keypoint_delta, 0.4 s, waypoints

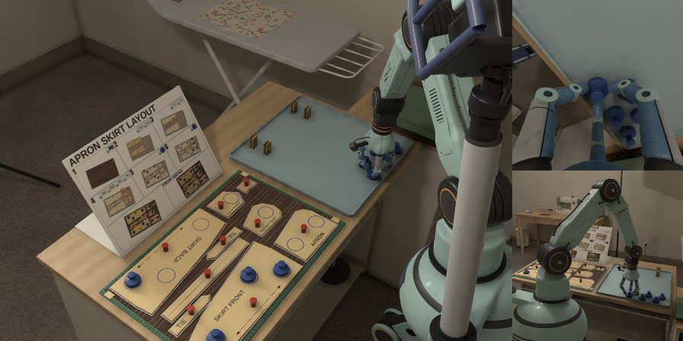R 361 1090 1224, 0 100 0, 11 0 99, 34, tips 0 -24 146, 22 13 146, -21 13 146. Base. Camera 1126, 0 67 74, 100 0 0

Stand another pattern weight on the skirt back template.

R500501500501500512499499488t500507500i495497500m506496500 B500500500
